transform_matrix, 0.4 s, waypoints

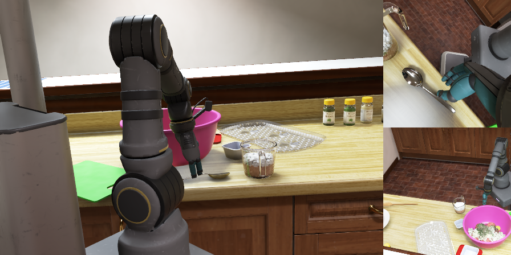R 355 185 53, 44 38 -81, -48 -66 -57, 22, tips 13 22 104, 20 56 105, 5 56 105. Camera -325 -519 414, 67 70 -25, 71 -70 -6
matrix: 0.758 -0.484 0.438 0.355 -0.644 -0.663 0.382 0.185 0.105 -0.571 -0.814 0.053; gripper: 0.022; thumb: 0.013 0.022 0.104; index: 0.020 0.056 0.105; middle: 0.005 0.056 0.105

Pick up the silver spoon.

matrix: 0.763 -0.479 0.434 0.363 -0.638 -0.667 0.385 0.193 0.105 -0.571 -0.814 0.039; gripper: 0.016; thumb: 0.013 0.028 0.103; index: 0.020 0.054 0.105; middle: 0.005 0.055 0.104
